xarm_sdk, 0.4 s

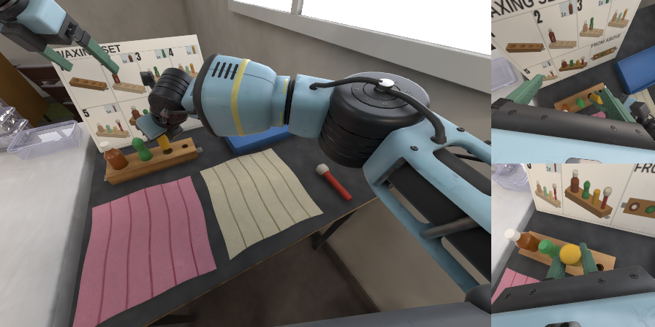R 648 201 99, 45 52 -73, 76 -65 1, 26. L 692 304 265, 48 -13 -87, -25 -97 0, 110. Base. Camera 239 -8 399, 67 -7 -74, -10 -100 0
right.set_servo_cartesian([647.7, 201.4, 98.7, 179.6, -43.2, 50.0])
right.set_gripper_position(204)
left.set_servo_cartesian([691.5, 303.8, 265.0, 179.8, -29.9, -14.6])
left.set_gripper_position(850)
base.move(0.0, 0.0, 0.0)

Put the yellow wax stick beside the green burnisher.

right.set_servo_cartesian([648.6, 201.3, 91.9, 179.6, -43.2, 49.8])
right.set_gripper_position(0)
